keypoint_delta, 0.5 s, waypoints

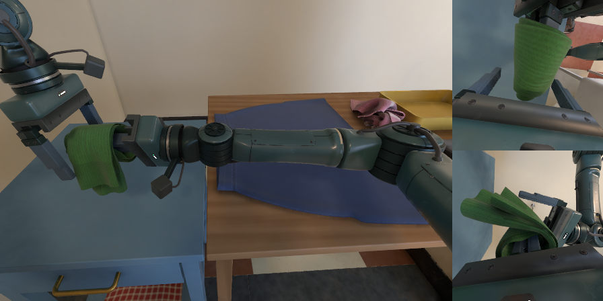R -226 220 311, -100 0 3, -1 -88 -48, 4. L -254 239 313, 15 99 0, -4 0 -100, 105. Base. Camera 1206, 0 61 80, 100 0 0

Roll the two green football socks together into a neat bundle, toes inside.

R500500499500496498500504503 L499500500503499550499499450 B500500500
